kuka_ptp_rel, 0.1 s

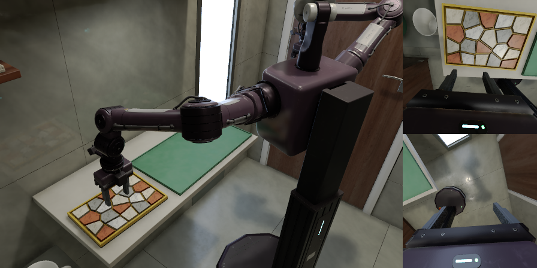R joints 7 133 6 122 -75 43 128, 354 -365 313, 0 0 -100, 0 -100 0, 110. L joints 54 124 -74 100 -71 16 -94, 189 636 143, 0 1 -100, 26 -97 -1, 61. Torso joints 752. Base. Camera -572 862 908, 67 -48 -56, -56 -82 3

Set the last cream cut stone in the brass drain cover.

R: PTP_REL {A1 0.10, A2 0.11, A3 0.02, A4 -0.10, A5 -0.10, A6 0.19, A7 -0.14}
L: PTP_REL {A1 -0.78, A2 2.26, A3 0.98, A4 3.35, A5 0.57, A6 0.48, A7 1.88}
L: GRIP(101.1)
SET_torso({t1 -1.2})
